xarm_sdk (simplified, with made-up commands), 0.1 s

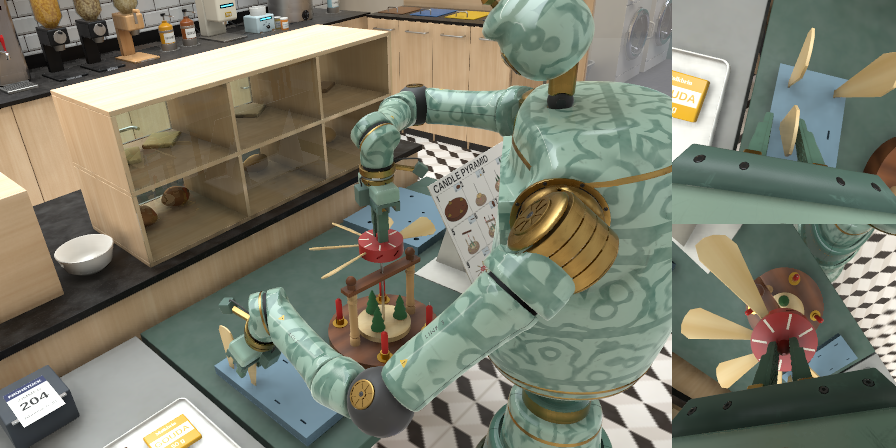R 360 -99 267, -1 -1 -100, -54 84 0, 17. L 586 121 71, 43 -24 -87, -49 -87 0, 30. Base. Camera 129 901 853, 27 -84 -48, -96 -27 -7
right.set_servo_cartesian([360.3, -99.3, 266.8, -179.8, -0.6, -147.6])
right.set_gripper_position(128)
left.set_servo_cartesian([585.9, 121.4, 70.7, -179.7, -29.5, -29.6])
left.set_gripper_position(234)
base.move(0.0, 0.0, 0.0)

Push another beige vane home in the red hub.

right.set_gripper_position(0)
left.set_servo_cartesian([585.8, 121.2, 71.3, -179.7, -29.5, -29.3])
base.move(0.0, 0.1, 0.0)
